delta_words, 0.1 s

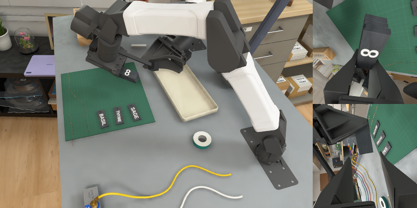R -26 524 651, -67 33 -66, 5 92 40, 52. L -109 544 624, -22 86 46, -39 36 -85, 25. Camera 640, 1 74 67, 100 -1 0

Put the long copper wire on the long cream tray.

R left 1 up 1 near 1 L up 3 near 1 tipaway 1 ccw 2 close 10
